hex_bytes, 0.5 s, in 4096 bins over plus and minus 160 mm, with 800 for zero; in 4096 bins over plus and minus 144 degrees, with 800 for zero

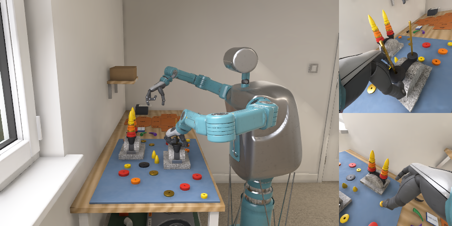R -80 307 1540, 5 93 -38, -99 0 -12, 49, tips 15 2 124, 15 88 123, 6 44 75. L 42 457 1242, 20 91 37, 89 -1 -46, 34, tips 16 -14 111, 15 -80 112, 6 -45 63. Base. Camera 573, 0 23 97, 100 -1 0

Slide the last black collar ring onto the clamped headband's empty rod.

B7B7FCC6583A80B7719DB7FC83F7CF8027DE7ED7FB8037F059A70A58A80080080098E7FE8208287FF7E582780080485D800800800
